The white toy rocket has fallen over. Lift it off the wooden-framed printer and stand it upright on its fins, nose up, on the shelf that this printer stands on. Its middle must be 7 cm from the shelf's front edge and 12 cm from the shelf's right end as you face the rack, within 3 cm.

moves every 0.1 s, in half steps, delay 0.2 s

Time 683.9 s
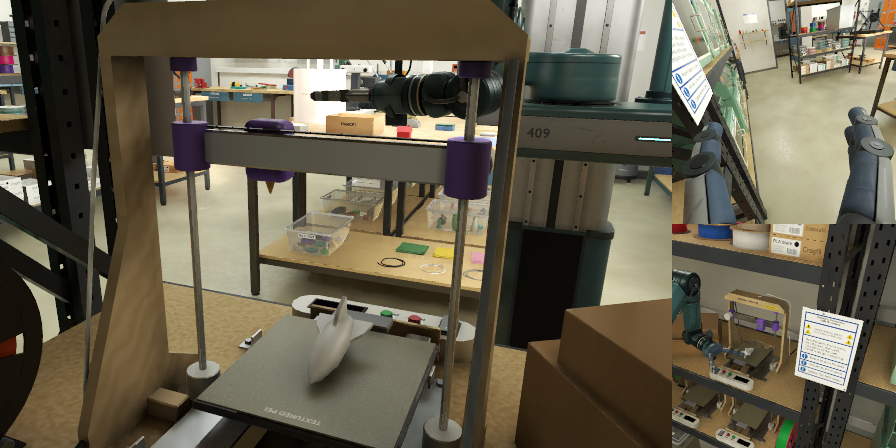C516 R503514470420507560561508579106t500437622i510562623m490562623e550453440

hold
R497504493491506494500
R493510482478514488500
R489516472467526482500
R484522465458538474500
R480528456452546473500
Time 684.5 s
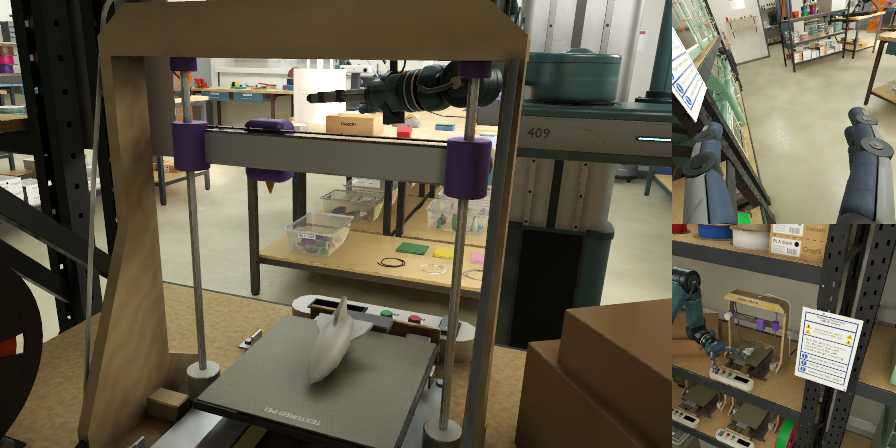C516 R502517467429523567570513570106t500437622i510562623m490562623e548448444

R479530451452554473500
R481532450454560473500
R481532450460566476500
R483534448466570477500
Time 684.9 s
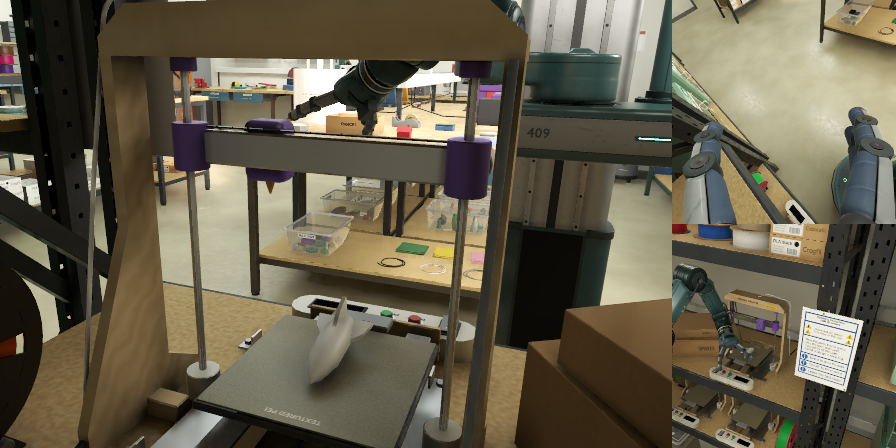C516 R499524457468560573594514530106t500437622i510562623m490562623e538446446

R484536446470572476500
R486538444474572477500
R490540445477574480500
R493540442483578483500
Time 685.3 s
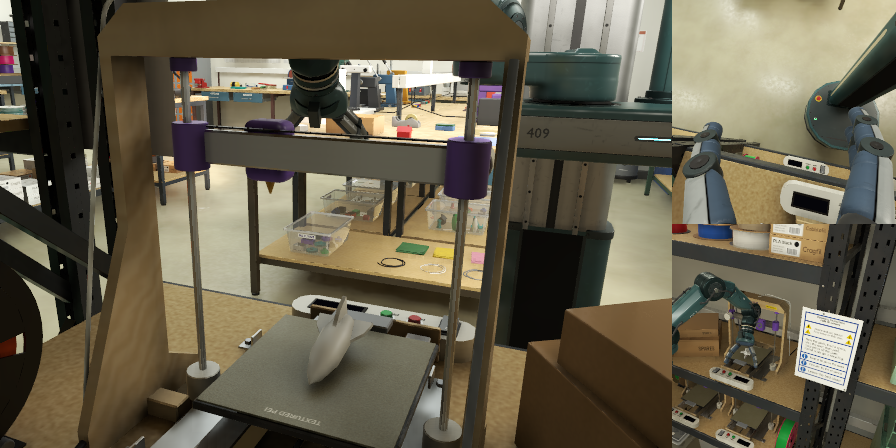C516 R496533445519577561597497474106t500437622i510562623m490562623e522457441

R495538438487580483500t500501500i500499500m500499500
R500538437488580486500t500503501i500498501m500498501
R504538434492580488500t500508503i500494502m500494502
R509536432496580491500t500502501i500498501m500498501
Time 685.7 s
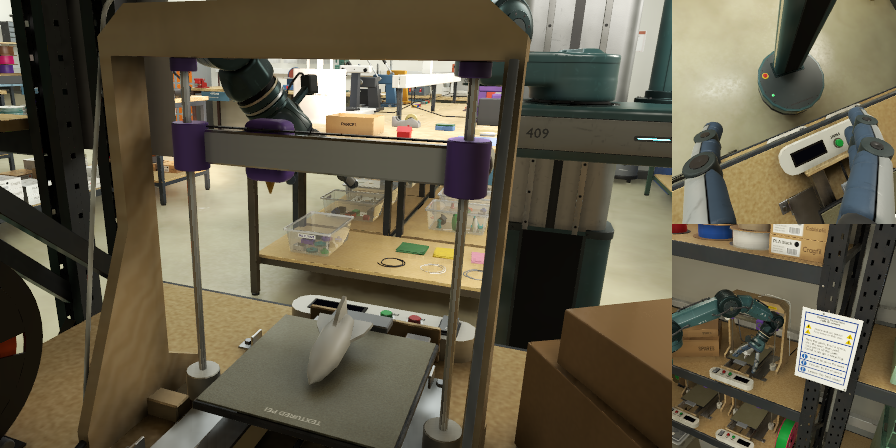C516 R495542430557577528564480425106t500438623i510562623m490562623e510474438

R513532431499582496500t500511503i500491502m500491502
R516528434502582500500t500500498i500499499m500499499
R518524436506582503500i500499498m500499498
R520518439507584503500t500498497i500501498m500501498e511452516
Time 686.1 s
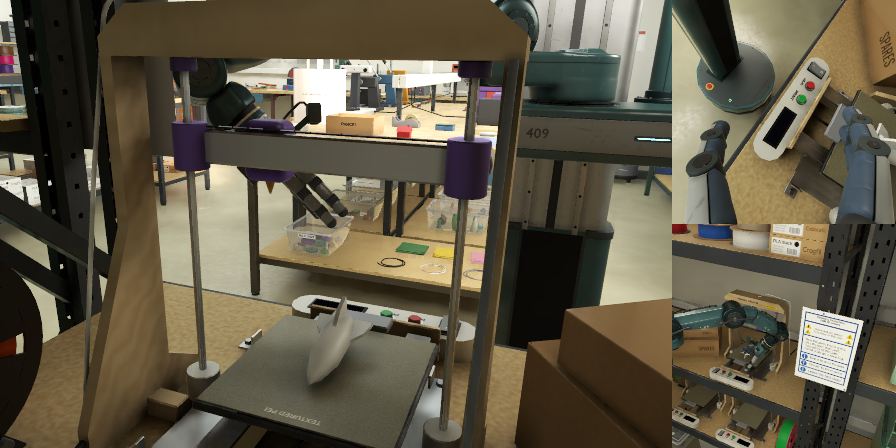C516 R498549414566574488508477403095t500446625i510555625m490555625e507479440

R521512441510584502500t500502499i500498499m500498499
R520508445510582500500t500504500i500496500m500496500
R522506447508582499500t500504500i500498500m500498500
R521504451507582497500t500511502i500492502m500492502
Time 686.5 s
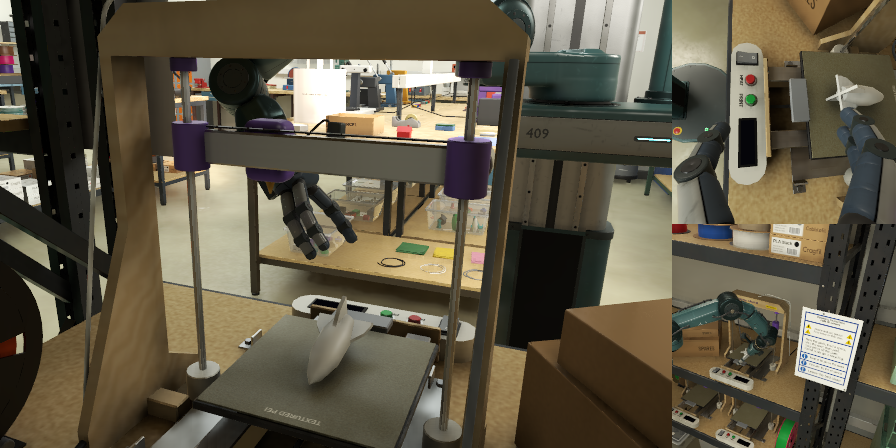C516 R501553399548576457449484415094t500445623i510554623m490554623e511468441

R519500455505582493500t500502500i500497500m500497500
R518498457504578491500t500501499i500497499m500497499
R518498461500574490500t500499499i500499499m500499499
R514498468496566489500t500501499i500497499m500497499
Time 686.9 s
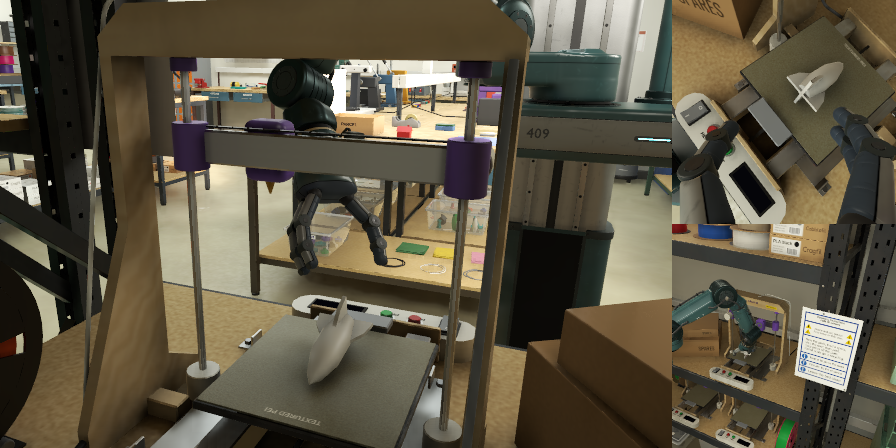C516 R505553388519577440409491460084t500450623i510549624m490549624e517459437

R511496474496556491500t500503500i500496500m500496500
R508496479495546493500t500504500i500496500m500496500
R507496485495534493500t500504500i500497500m500497500
R504496491495522495500t500513500i500490500m500490500
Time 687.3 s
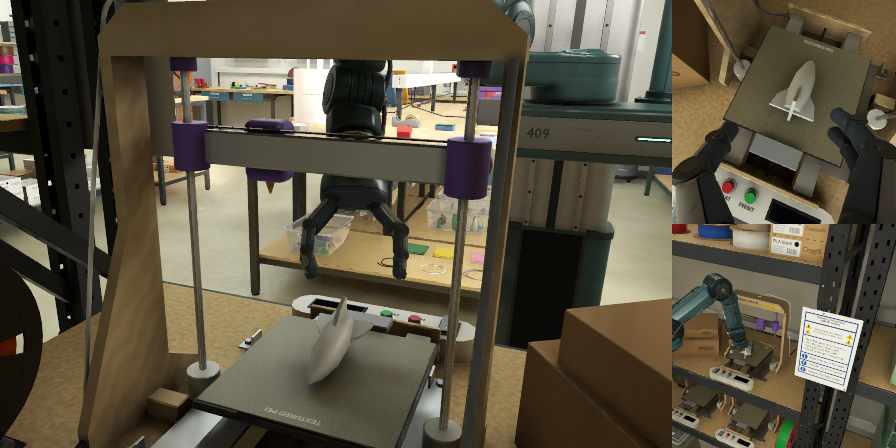C516 R507553382497575434400498502079t500453622i510546623m490546623e523456432

Rt500501500i500497500m500497500
Rt500509500i500492500m500492500
Rt500495500i500504500m500504500
Ri500505500m500505500
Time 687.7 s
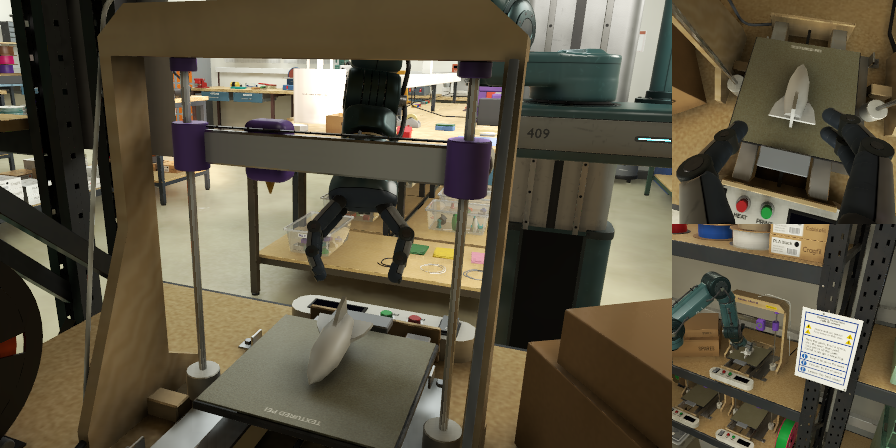C516 R507553381492574433401500512066t500459623i510540623m490540623e524456430

R502498500
hold
R504496499
hold
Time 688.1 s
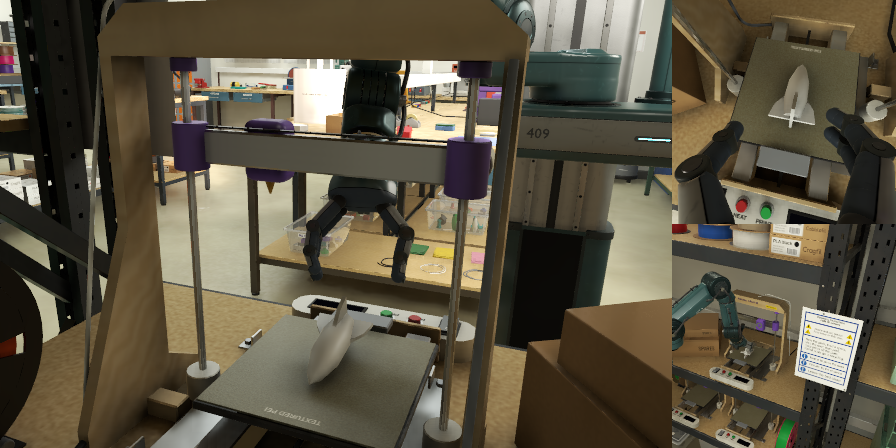C516 R507553380492574433401500512074t500455623i510544623m490544623e524456430

hold
R504498503
hold
R500502498500502500500t500502500i500499500m500499500
R494512487502510500500t500501500
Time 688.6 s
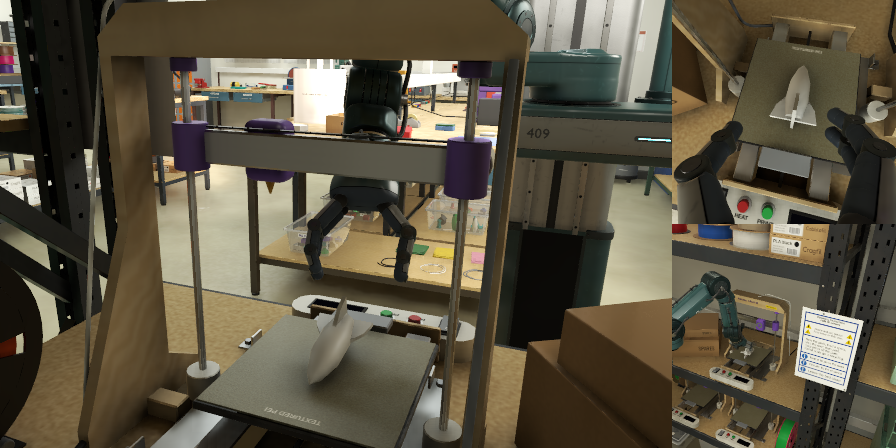C516 R508553380492574433401500512075t500455623i510544623m490544623e525456430

R490524476502518500500i500501500m500501500
R486534465502524500500t500504500i500497500m500497500
R483536460504526499500t500503500i500496500m500496500
R486530465506522499500t500502500i500498500m500498500
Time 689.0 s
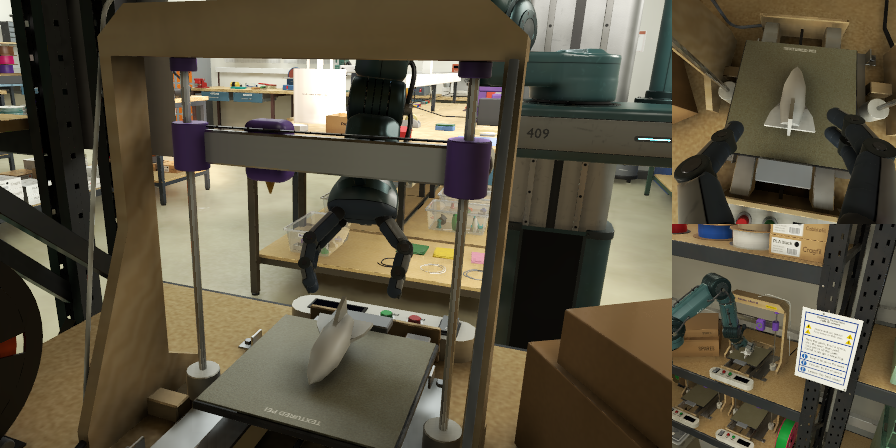C516 R505558375485575436403500524073t500457623i510544623m490544623e525460424

R491522474511514498500t500503500i500497500m500497500
R495514483513508496500t500498500i500499500m500499500
R498508489513504494500t500502500i500497500m500497500
R499506492515500495500i500496500m500496500
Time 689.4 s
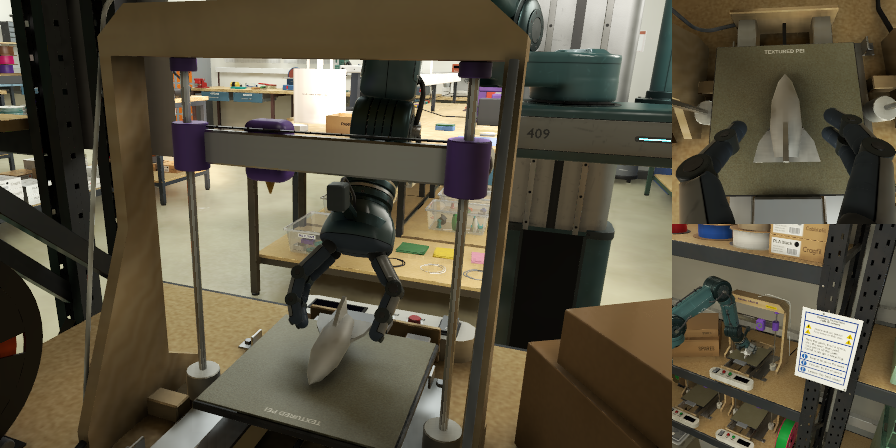C516 R502564369479580444406500535066t500460623i510540623m490540623e527464417

R498504491515500495500t500504500i500495500m500495500
R498506489515500495500
R496506491515500495500t500503500i500496500m500496500
R496504491513500494500
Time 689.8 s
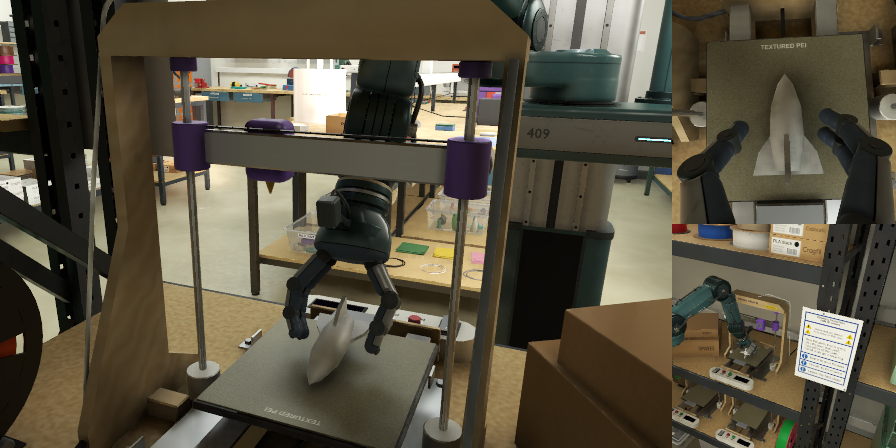C516 R502565367483587453406500535060t500462623i510536623m490536623e528465414

R497502493511500496500
R500500498506500499500t500500499
Rt500504500i500496500m500496500
Rt500500499i500499500m500499500
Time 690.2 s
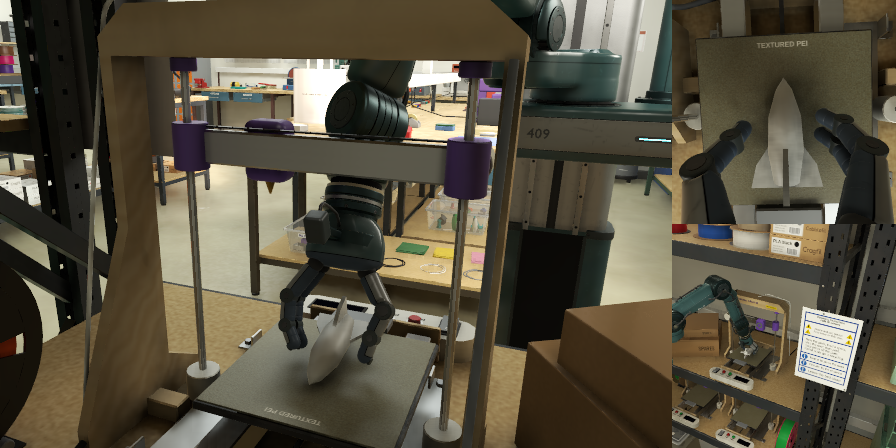C516 R501566365485591460406500535056t500464622i510534623m490534623e529465409

Rt500504500i500497500m500497500
Rt500504500i500496500m500496500
Rt500512500i500488500m500488500
Rt500512500i500488500m500488500
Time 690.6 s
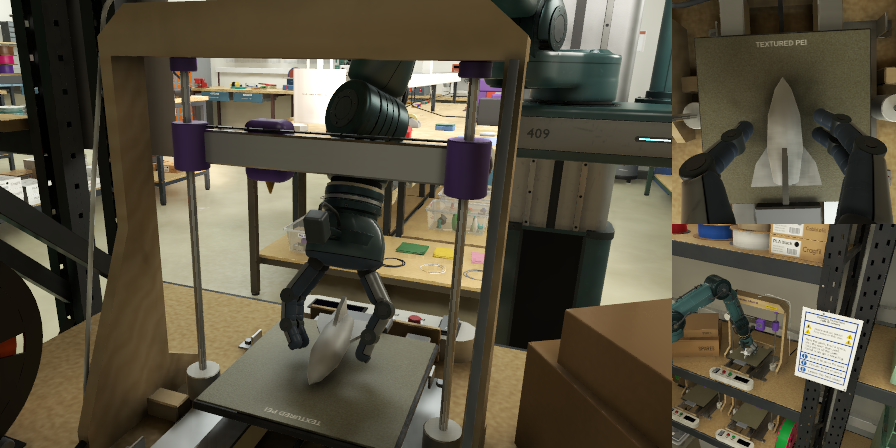C516 R500566365485591461406500535050t500467622i510531623m490531623e529465409

Rt500512500i500488500m500488500
Rt500511500i500494500m500494500
Rt500505500i500494500m500494500
Rt500501499i500498499m500497499
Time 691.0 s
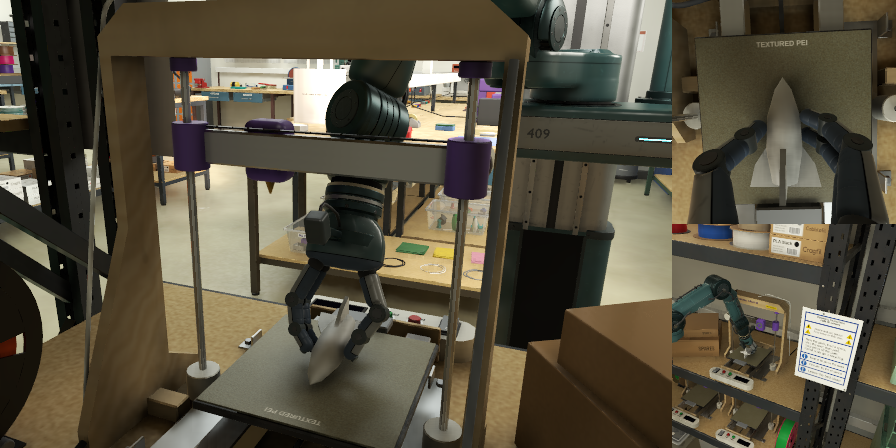C516 R501566365485591461406500535025t500480622i510519623m490519624e529465409

Rt500503498i500496498m500494498
Rt500504498m500496498
Rt500506498i500497499m500496498
Rm500496499
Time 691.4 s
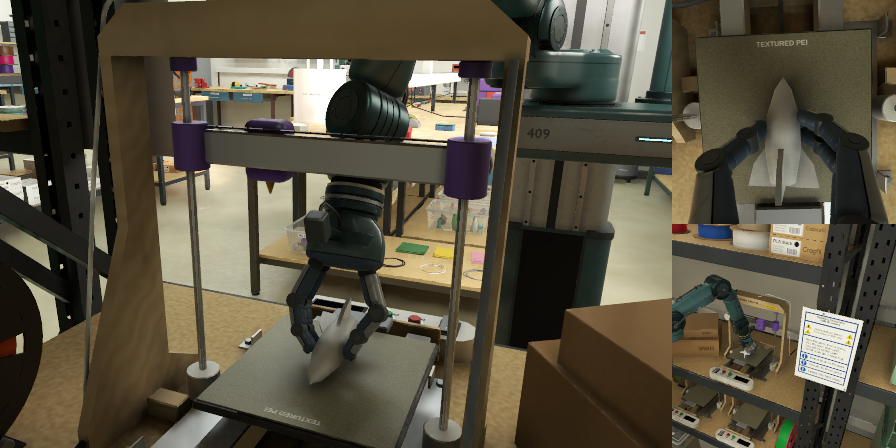C516 R501566365485591461406500535024t500479622i510517623m490518623e529465409

hold
hold
hold
hold
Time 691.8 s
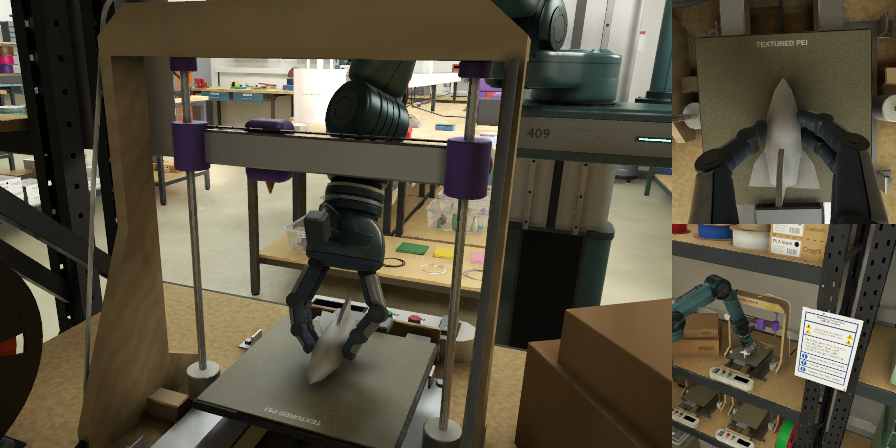C516 R501566365485591461406500535023t500480622i510517623m490518623e529465409

R503500505
hold
hold
R503498505
R509488520502500500500
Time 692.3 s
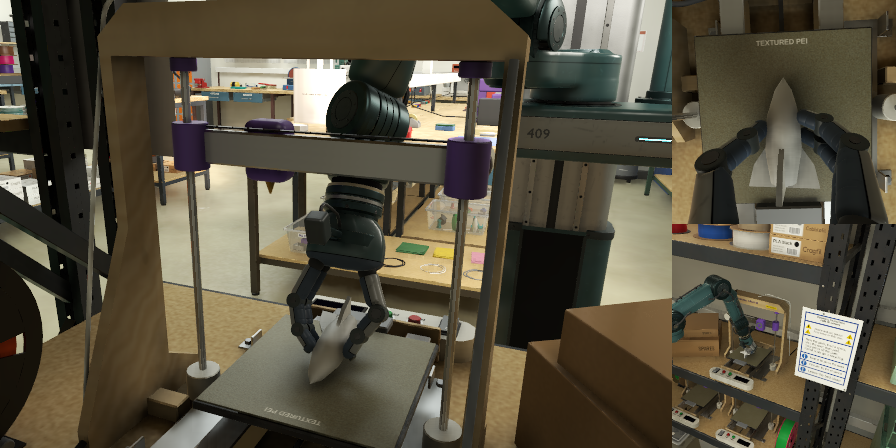C516 R501566365485591461406500535023t500480622i510517623m490518623e529465409

R516478535502500498500
R516480548498502500500
R510486557493502503500
R505486562489502504500
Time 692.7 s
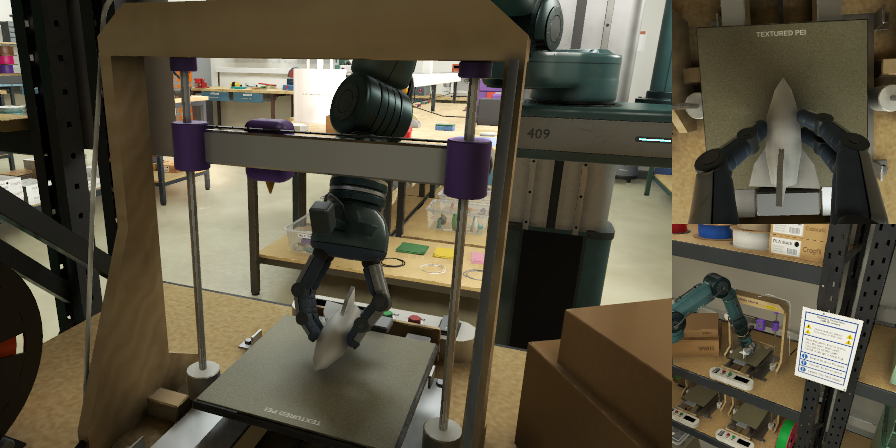C516 R503564370486591461406500535023t500480622i510517623m490518623e529461414

R497476562480504509500
R486470563471508513500
R476474561469510515500
R467480555469510515500
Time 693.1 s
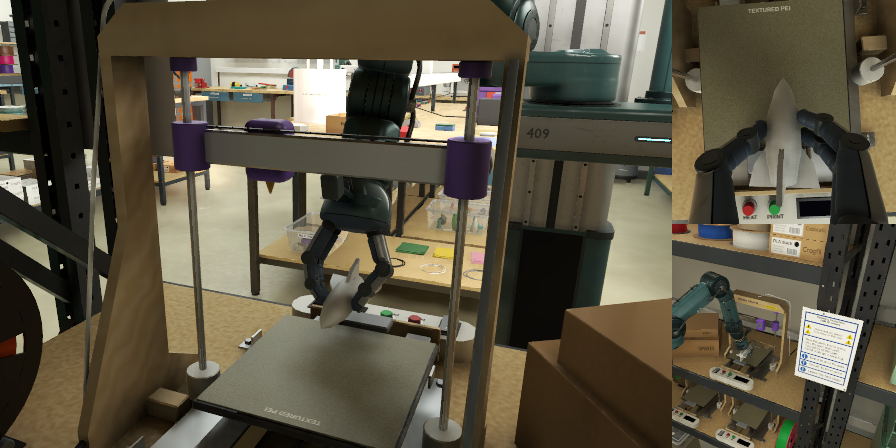C516 R502559383480585451408500538023t500480622i510517623m490518623e527457428

R457488547468510516500
R450496541470510517500
R444500538470510517500
R440502536468510516500
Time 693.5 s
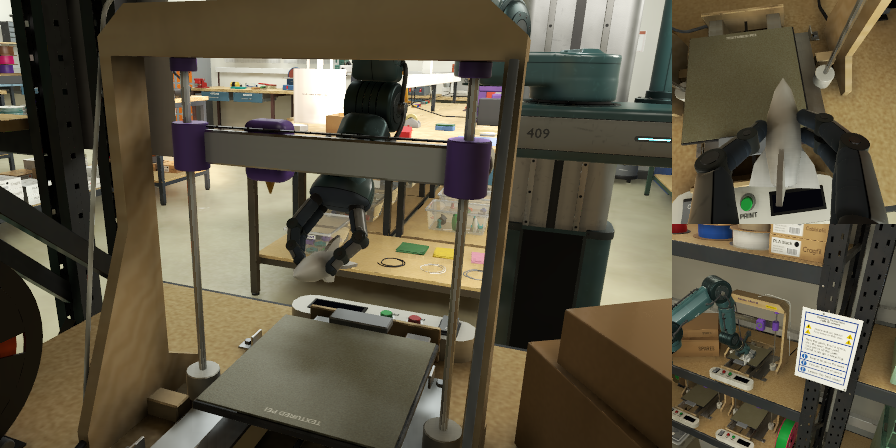C516 R493555394466568435411499545023t500480622i510517623m490518623e519461439

R440506536470510519500
R436508537470512519500
R432514536470512519500
R427524533472510521500
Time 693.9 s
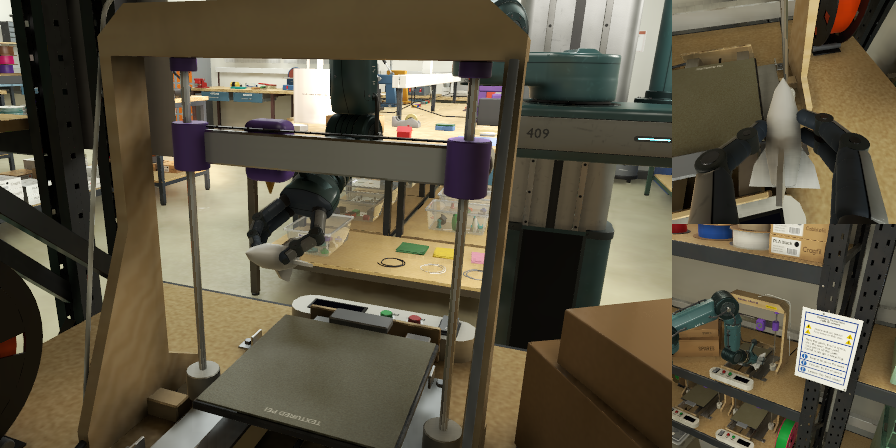C516 R479556402453546425415499553023t500480622i510517623m490518623e510474449

R419534532474510522500
R417540531476510522500
R420540528476510520500
R427538523478510518500
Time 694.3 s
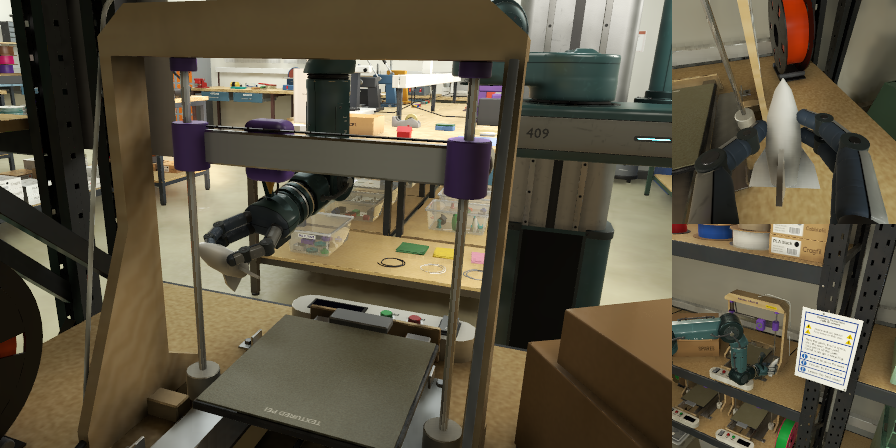C516 R461562409442521422420498559023t500480622i510517623m490518623e505496458

R442530518485508515500
R459520513490506510500
R480510507495504505500
hold
